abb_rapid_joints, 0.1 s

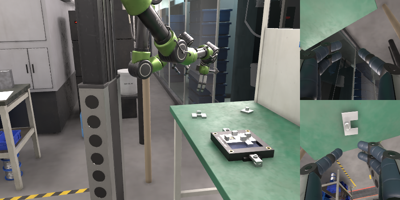R joints -59 40 51 30 -68 142, 351 357 173, -17 -9 -98, 9 -99 7, 29, tips 0 -23 145, 12 23 147, -12 22 146. L joints 45 -16 134 -44 -108 -76, 241 507 237, 20 34 -92, -92 37 -6, 32, tips 0 25 146, 12 -24 146, -12 -24 147. Torso joints 810. Base. Camera 310 -1100 549, -17 94 -29, 99 17 -2
T_ROB_R: MoveAbsJ [-59.0,39.9,51.3,29.6,-68.0,142.4], vmax, fine, tool0;
T_ROB_R: g_MoveTo 28.6;
T_ROB_R: Set_thumb [0.0,-23.3,145.4];
T_ROB_R: Set_index [11.5,22.6,146.9];
T_ROB_R: Set_middle [-11.5,22.3,146.2];
T_ROB_L: MoveAbsJ [45.3,-15.6,133.6,-44.4,-107.7,-76.2], vmax, fine, tool0;
T_ROB_L: g_MoveTo 31.6;
T_ROB_L: Set_thumb [0.0,25.0,145.8];
T_ROB_L: Set_index [11.5,-23.7,146.3];
T_ROB_L: Set_middle [-11.5,-23.6,146.5];
Set_torso [809.7];
Set_base [0.0,0.0,0.0];

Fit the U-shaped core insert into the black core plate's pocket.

T_ROB_R: MoveAbsJ [-59.0,39.9,50.4,29.8,-67.3,141.9], vmax, fine, tool0;
T_ROB_R: g_MoveTo 28.4;
T_ROB_R: Set_thumb [0.0,-22.4,145.0];
T_ROB_R: Set_index [11.5,22.5,147.0];
T_ROB_R: Set_middle [-11.5,22.4,146.2];
T_ROB_L: MoveAbsJ [45.4,-16.0,133.0,-44.2,-107.0,-75.5], vmax, fine, tool0;
T_ROB_L: g_MoveTo 31.7;
T_ROB_L: Set_thumb [0.0,25.6,145.5];
T_ROB_L: Set_index [11.5,-23.8,146.3];
T_ROB_L: Set_middle [-11.5,-23.7,147.0];
Set_torso [784.2];
Set_base [0.2,0.0,0.0];
